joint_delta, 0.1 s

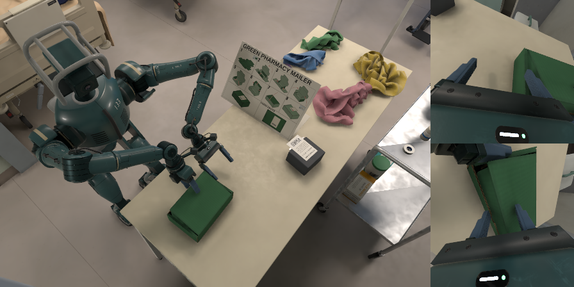R joints 125 2 -123 93 -85 56 -2, 517 28 101, 49 0 -87, 87 0 49, 54. L joints 108 46 -123 121 24 -61 108, 555 182 78, 86 -3 -51, 3 -99 10, 104. Torso joints 315. Base. Camera 903 -315 1248, -33 42 -85, 79 62 0

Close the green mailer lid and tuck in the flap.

R467506517446593532403504 L498489492493513496487501 B500500500
